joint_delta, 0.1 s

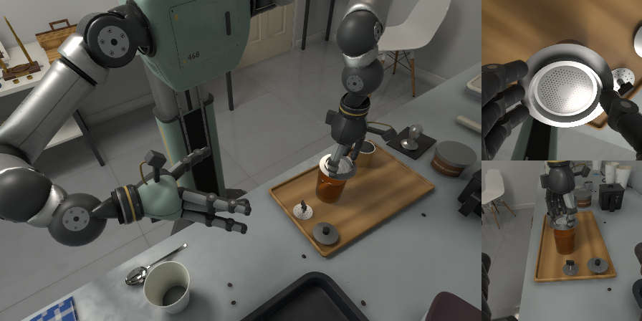R joints 12 63 4 110 -64 44 139, 479 -232 265, 16 97 -19, 99 -16 0, 126, tips 0 -76 145, 23 103 129, 0 74 147, -23 103 129. L joints 114 20 -116 99 -69 19 -87, 531 86 131, 0 0 -100, 27 -96 0, 67, tips 0 44 145, 23 -38 147, 0 -41 147, -23 -38 147. Torso joints 793. Base. Camera 793 -413 661, -57 42 -71, 63 77 -5

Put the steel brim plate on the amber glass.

R500499500502501498501500t500500500i500500500m500500500r500500500 L488494504505506490513485t500486499i500508499m500508499r500508499 B500500500
